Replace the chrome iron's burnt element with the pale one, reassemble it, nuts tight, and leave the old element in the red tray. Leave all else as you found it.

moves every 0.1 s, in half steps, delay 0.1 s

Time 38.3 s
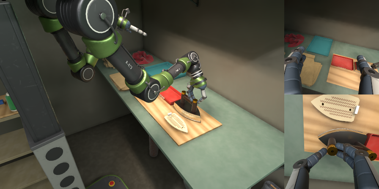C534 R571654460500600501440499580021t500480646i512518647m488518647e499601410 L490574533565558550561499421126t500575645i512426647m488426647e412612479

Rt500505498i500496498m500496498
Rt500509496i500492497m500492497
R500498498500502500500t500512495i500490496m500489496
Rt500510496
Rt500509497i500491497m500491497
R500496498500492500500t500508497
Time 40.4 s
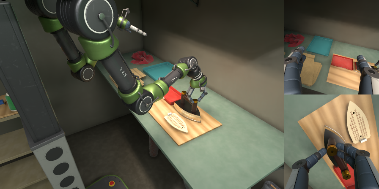C534 R571654461499600500400499499025t500479645i512520647m488520647e492608399 L490574533565558550561499421126t500575645i512426647m488426647e412612480

R500498498498642498500t500503501i500495500m500495500
R501498496498642498500
R499496496498634500500t500504500m500494500
R499496496498594500500t500501499i500499499m500499499
R500496498498542500500t500505498i500496498m500496498
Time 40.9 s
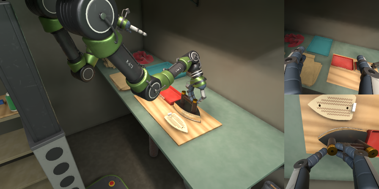C534 R571654460500600501446499584019t500481646i512517647m488517647e500600411 L490574533565558550561499421126t500575645i512426647m488426647e412612479

R500498498500472500500t500510496i500492497m500492497
R500498498500416500500t500512496i500490497m500490497
R500498500500380500500t500509497i500492498m500493498
R500498500500364500500t500507498i500493498m500494498
R500498500500360498500
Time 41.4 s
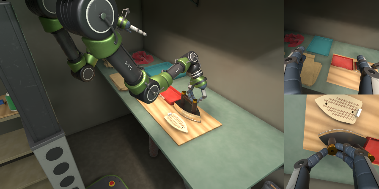C534 R571654461499600500419499559017t500483645i512517647m488516646e499601409 L490574533565558550561499421126t500575645i512426647m488426647e412612479

R500498500500358498500t500508497i500492497m500493498
R498498500500360498500m500494498
R498498498500368498500t500506498i500495498m500496498
R500496498503406496500t500502500i500498500m500499500
R500496498503456496500t500499500i500501500m500501500
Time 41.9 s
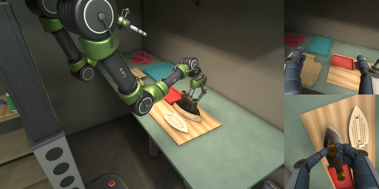C534 R571654461499600499407499464017t500483645i512517646m488516646e491608398 L490574533565558550561499421126t500575645i512426647m488426647e412612480

R501498496502526498500t500498500i500502500m500502500
R499498496500584500500t500496500i500503500m500503500
R501498496500622500500i500503500m500503500
R500498498500636500500
R500498498500640498500i500502500m500502500
